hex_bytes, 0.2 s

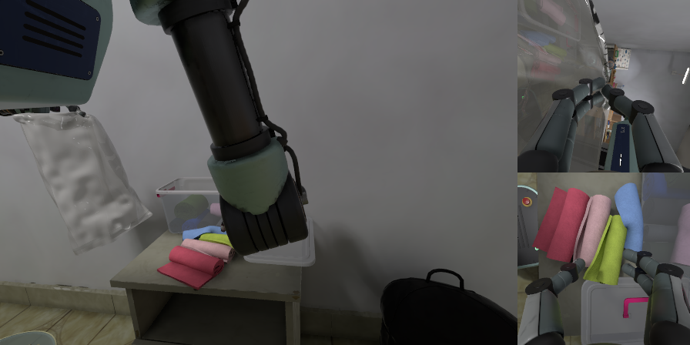R -102 283 651, -38 91 14, 11 -11 99, 52, tips 0 -35 145, 12 34 146, -12 34 147. L -469 -14 678, 97 25 -2, 25 -97 -1, 0, tips 0 5 147, 12 -6 148, -12 -6 148. Base. Camera 388, -1 23 97, 100 6 0

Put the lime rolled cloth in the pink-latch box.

7BB8418C28107FB7E494D800800800800800800800800800800800800800800800FFF800800800800800800800800800800800800
